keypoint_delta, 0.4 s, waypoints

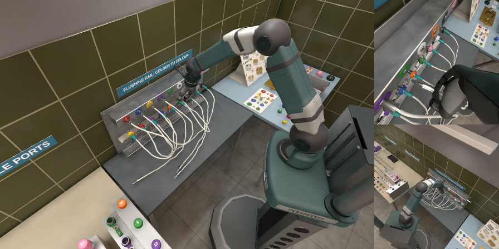R -29 718 779, -59 77 -26, 58 62 53, 0, tips 17 38 106, 19 53 108, 7 45 62. Base. Camera 983, 1 75 66, 100 -1 0

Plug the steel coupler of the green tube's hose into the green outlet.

R494500505496497501502503505t503523485i505479484m500500500 B500500500
